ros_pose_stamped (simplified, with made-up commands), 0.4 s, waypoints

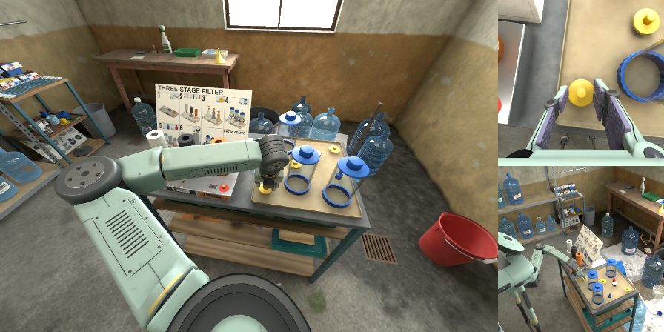R 648 -125 46, 37 -7 -93, -18 -98 0, 42. Camera 237 -10 556, 70 -9 -70, -12 -99 0
pose: {position: {x: 0.6480, y: -0.1251, z: 0.0462}, orientation: {x: 0.977, y: -0.091, z: 0.192, w: 0.019}}
gripper: {position: 0.0423}

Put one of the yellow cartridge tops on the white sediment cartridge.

pose: {position: {x: 0.6484, y: -0.1252, z: 0.0451}, orientation: {x: 0.977, y: -0.091, z: 0.193, w: 0.019}}
gripper: {position: 0.0133}
